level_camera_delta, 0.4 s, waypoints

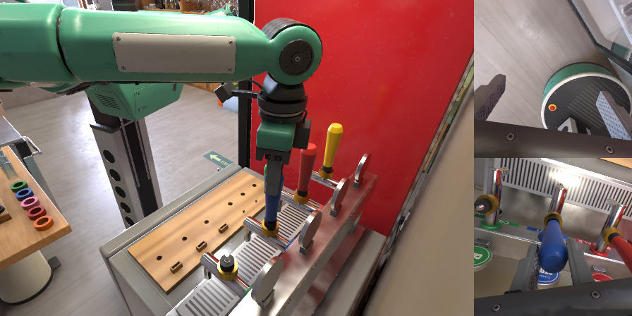R 62 277 353, 0 100 0, 28 0 96, 31. L 54 599 1249, 0 100 -1, 2 -1 -100, 110. Base. Camera 1431, 0 55 84, 100 1 0

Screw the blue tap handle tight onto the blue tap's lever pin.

R500502500500605501469 L500500500500502500500 B500500500
